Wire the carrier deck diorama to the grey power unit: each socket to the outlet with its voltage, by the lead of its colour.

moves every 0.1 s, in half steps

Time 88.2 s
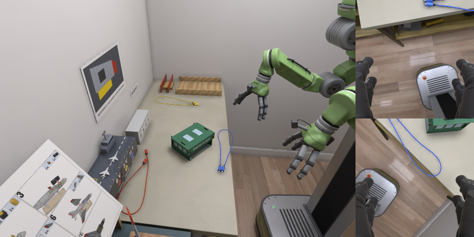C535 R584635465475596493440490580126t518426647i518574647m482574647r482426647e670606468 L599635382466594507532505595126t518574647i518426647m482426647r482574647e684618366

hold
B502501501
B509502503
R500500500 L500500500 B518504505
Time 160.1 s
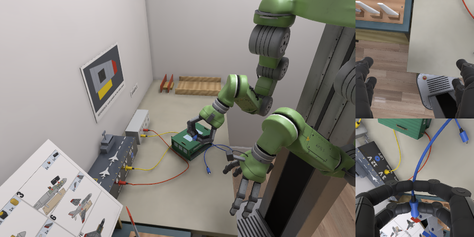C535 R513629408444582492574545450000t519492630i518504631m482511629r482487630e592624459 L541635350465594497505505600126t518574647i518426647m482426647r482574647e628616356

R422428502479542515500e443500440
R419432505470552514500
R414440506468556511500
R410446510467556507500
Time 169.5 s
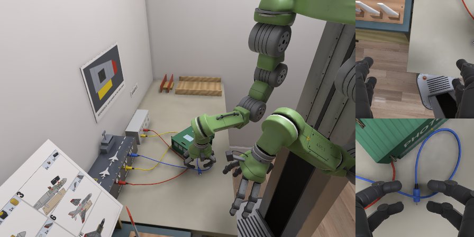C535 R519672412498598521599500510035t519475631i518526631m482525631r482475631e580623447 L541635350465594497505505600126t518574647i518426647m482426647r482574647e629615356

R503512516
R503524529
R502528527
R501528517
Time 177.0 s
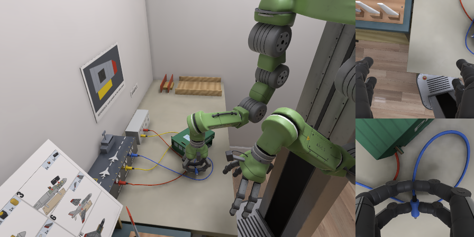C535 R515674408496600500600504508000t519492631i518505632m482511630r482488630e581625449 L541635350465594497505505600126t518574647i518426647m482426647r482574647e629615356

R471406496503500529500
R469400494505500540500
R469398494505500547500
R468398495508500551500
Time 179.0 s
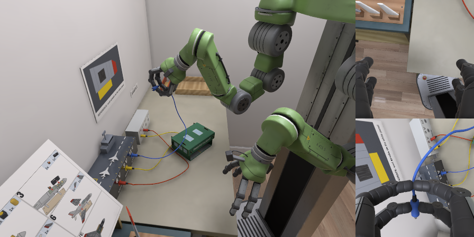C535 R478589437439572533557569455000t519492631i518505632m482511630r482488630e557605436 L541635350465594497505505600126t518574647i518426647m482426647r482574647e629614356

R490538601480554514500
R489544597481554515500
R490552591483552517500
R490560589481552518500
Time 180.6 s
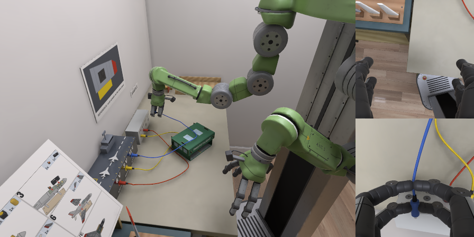C535 R469658492492599515485513402000t519492631i518505632m482511630r482488630e548613460 L541635350465594497505505600126t518574647i518426647m482426647r482574647e629614356

R494584536465500479500
R495578532477500488500
R498558523491498495500
R499534514
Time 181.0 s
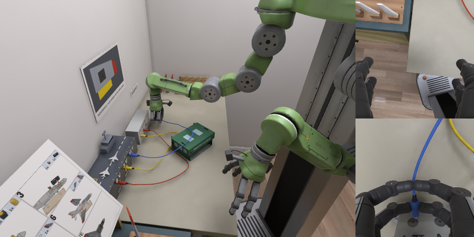C535 R468673498501600499486500401000t519492631i518505632m482511630r482488630e539609469 L541635350465594497505505600126t518574647i518426647m482426647r482574647e629614356

R501514504
R503502500501500502500
hold
R502498499
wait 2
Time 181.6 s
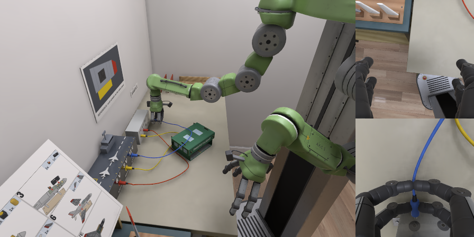C535 R467675498500600500486500401000t519492631i518505632m482511630r482488630e539610469 L541635350465594497505505600126t518574647i518426647m482426647r482574647e629614356

hold
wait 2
R491496502500502500500
R479496506
R478496505500502500500
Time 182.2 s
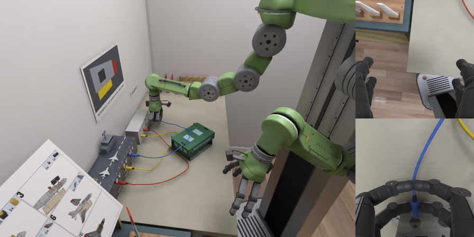C535 R465674499500600500485500401000t519492631i518505632m482511630r482488630e536608470 L541635350465594497505505600126t518574647i518426647m482426647r482574647e629614356

R484496503
R486496501
R483494501
R480494501
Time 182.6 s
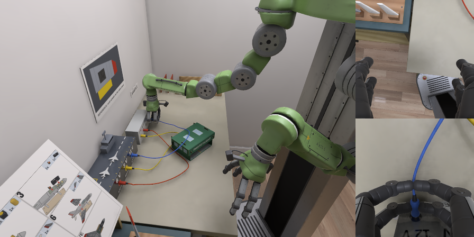C535 R462674499501600500485500401000t519492631i518505632m482511630r482488630e533606471 L541635350465594497505505600126t518574647i518426647m482426647r482574647e629614356

R478496502
R477494503
R480496504
R478496502
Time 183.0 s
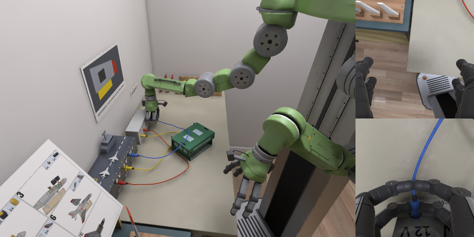C535 R461674499501600500485500401000t519492631i518505632m482512629r482489629e531604472 L541635350465594497505505600126t518574647i518426647m482426647r482574647e629614356

R481496502
R490496500
R500498500
R504498499
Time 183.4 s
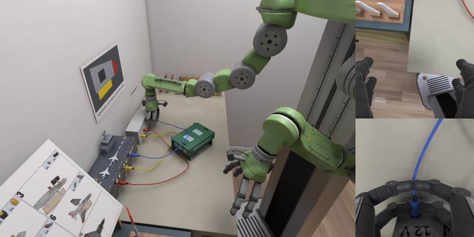C535 R461674499500600500485500401000t519492631i518505632m482511630r482489629e532605471 L541635350465594497505505600126t518574647i518426647m482426647r482574647e629614356

R506500498
hold
hold
R502500499m500477484r500524484
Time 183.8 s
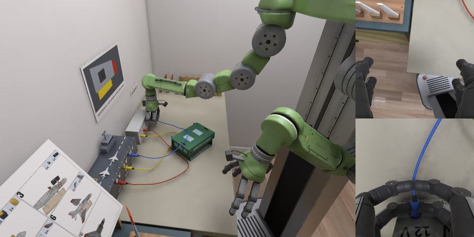C535 R461674499500600500485500401000t519492631i518505632m482511629r482488629e533606471 L541635350465594497505505600126t518574647i518426647m482426647r482574647e629614356

Rt500511491i500482485m500483489r500517489
R499498498t500498497i500500495m500497497r500504497
Rt500489500i500513499m500507501r500493501
R502500499t500488500i500515499m500509501r500492501
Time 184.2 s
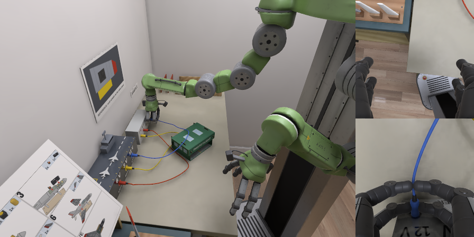C535 R461674499501600500485500401000t519491629i518506630m482512629r482488629e532606471 L541635350465594497505505600126t518574647i518426647m482426647r482574647e629614356

Ri500515501m500509501r500492501
Ri500507501m500504501
Rt500500501r500499500
Rt500501500
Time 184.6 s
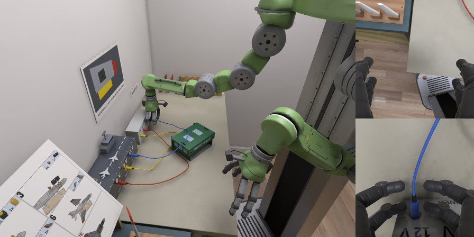C535 R461675499501600500485500401025t519480631i518520631m482520631r482479630e532606471 L541635350465594497505505600126t518574647i518426647m482426647r482574647e629614356

Rt500501500i500499500m500499500
hold
R502496499
hold
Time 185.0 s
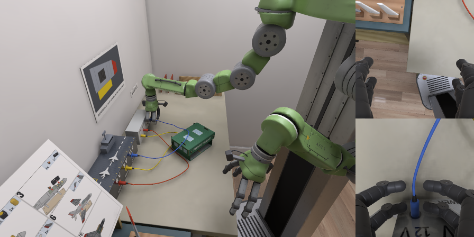C535 R461674499501600500485500401023t519481631i518520631m482520631r482480630e532606471 L541635350465594497505505600126t518574647i518426647m482426647r482574647e629614356

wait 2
R502496499t500494500i500506500m500506500r500494500
R502492499t500488502i500512500m500512500r500489500
R504484499t500485504i500516506m500516506r500484506
R506478498t500488507i500514508m500514508r500486508
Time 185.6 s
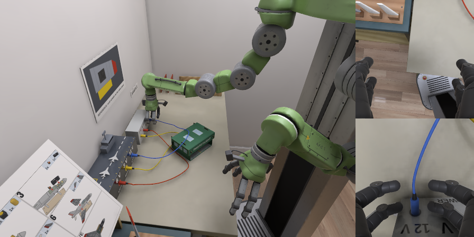C535 R461673499500600500485500401044t519470633i518530632m482530632r482471632e533605471 L541635350465594497505505600126t518574647i518426647m482426647r482574647e629614356

R506474498
R507468499
R509468498
R510472497503500500500
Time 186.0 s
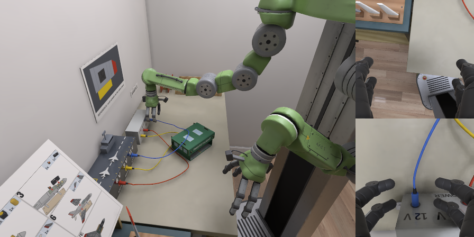C535 R462667499500600500485500401059t519463638i518538639m482538639r482461638e534605471 L541635350465594497505505600126t518574647i518426647m482426647r482574647e629614356

R513468497512500505500
R516462497522500511500t500499500
R517462496531500516500
R518464493541500521500
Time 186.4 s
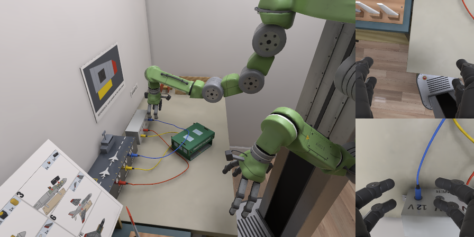C535 R465660499493599515484514402060t519462638i518538639m482538639r482461638e542609465 L541635350465594497505505600126t518574647i518426647m482426647r482574647e629614356

R519466495545500523500
R519466498545500523500
R519466498545500523500
R520468499543500521500
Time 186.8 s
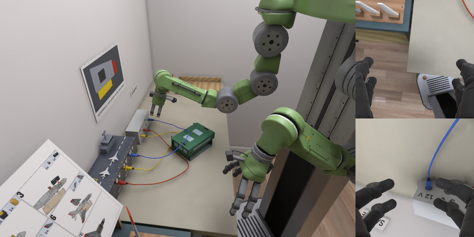C535 R468653499478588542480538410060t519462638i518538639m482538639r482461638e556618456 L541635350465594497505505600126t518574647i518426647m482426647r482574647e629614356

R522466498538500518500
R523464497530500514500
R522470498518500509500
R517478499
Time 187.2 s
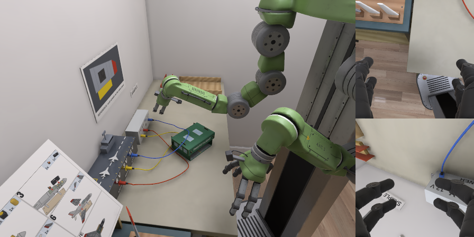C535 R472644500468571562474557422060t519462638i518538639m482538639r482461638e566621453 L541635350465594497505505600126t518574647i518426647m482426647r482574647e629614356

R510488500
hold
hold
hold
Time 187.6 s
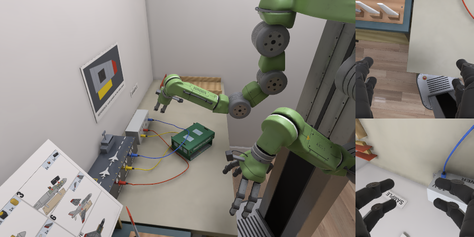C535 R473643500468571563474557422060t519462638i518538639m482538639r482461638e567621452 L541635350465594497505505600126t518574647i518426647m482426647r482574647e629614356

hold
hold
R502500499
hold
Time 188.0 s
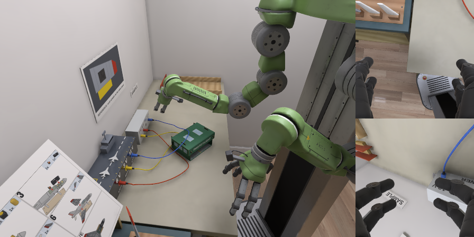C535 R473643499468571563474557422060t519462638i518538639m482538639r482461638e567621452 L541635350465594497505505600126t518574647i518426647m482426647r482574647e629614356

hold
hold
hold
hold
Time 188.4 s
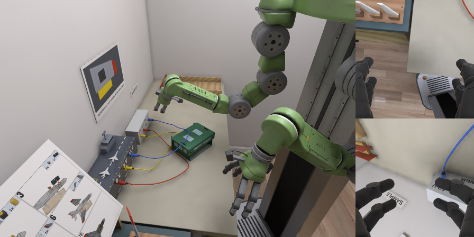C535 R473643499468571563474557422060t519462638i518538639m482538639r482461638e567621452 L541635350465594497505505600126t518574647i518426647m482426647r482574647e629614356

done
